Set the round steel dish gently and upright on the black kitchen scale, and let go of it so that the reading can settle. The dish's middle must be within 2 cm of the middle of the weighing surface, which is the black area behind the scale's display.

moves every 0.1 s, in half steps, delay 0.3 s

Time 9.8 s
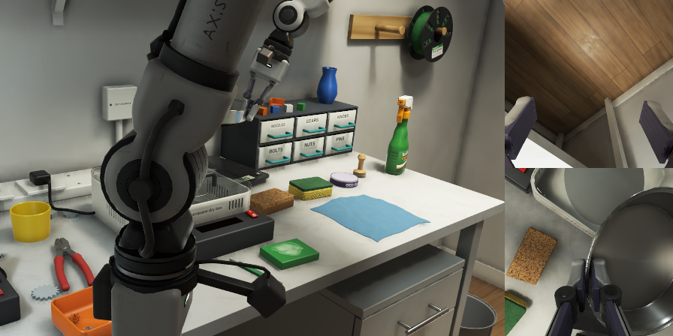C517 R501563546463592487410468529005e579461541 L482586349500600500491500400096e517461345

R487562595504540503500
R488576581504536503500
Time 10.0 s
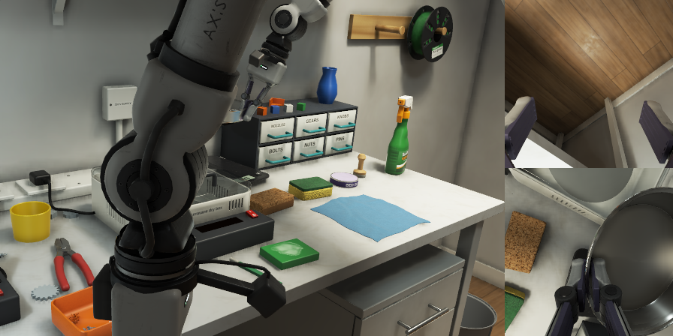C517 R500567557462592493415468541005e576465541 L482586349500600500491500400096e517461345

R489588565504530501500
R491592547504522501500
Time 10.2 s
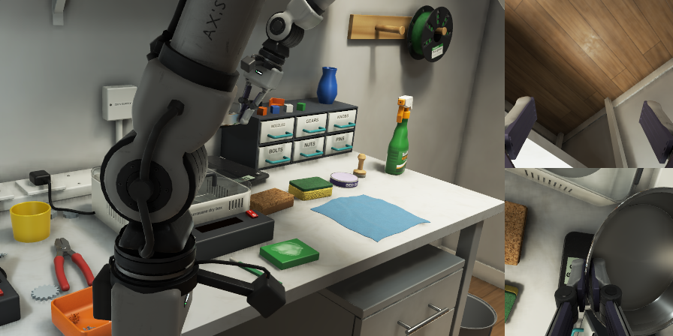C517 R498572567461592498421468552005e571471540 L482586349500600500491500400096e517461345

R496588530504514503500
R499572516504508503500
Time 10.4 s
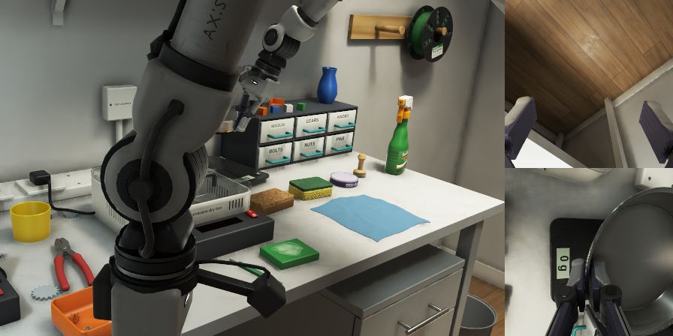C517 R496583576462592503429468563005e564479538 L482586349500600500491500400096e517461345

R503552507
R502530500
